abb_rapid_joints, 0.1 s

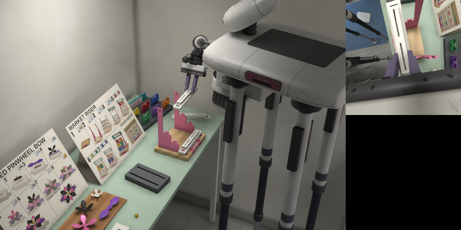R joints 96 84 -70 131 -55 96 -62, 507 -88 1056, -12 47 -88, 97 23 0, 21. Torso joints 677. Base. Camera -627 1397 2113, 54 -65 -54, -77 -64 0
MoveAbsJ [95.9,84.2,-70.5,130.9,-54.5,96.3,-62.1], vmax, fine, tool0;
g_MoveTo 21.4;
Set_torso [676.7];
Set_base [0.0,0.0,0.0];

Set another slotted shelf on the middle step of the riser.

MoveAbsJ [99.8,79.5,-77.3,136.5,-61.1,94.2,-62.7], vmax, fine, tool0;
g_MoveTo 0.0;
